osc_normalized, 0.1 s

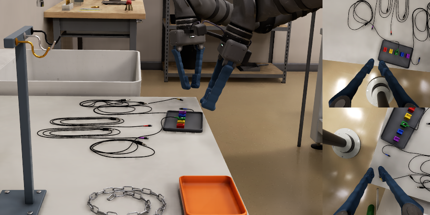R 630 -91 880, -8 16 -98, 92 40 -1, 15. L 632 179 904, 34 -3 -94, -8 -100 0, 15. Camera 876 1293 1231, -11 -95 -29, -99 11 2

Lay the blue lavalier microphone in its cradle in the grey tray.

[0.021, 0.084, -0.024, 0.013, 0.011, 0.164, 0.76, 0.000, 0.000, 0.000, 0.000, 0.000, 0.000, 0.76]
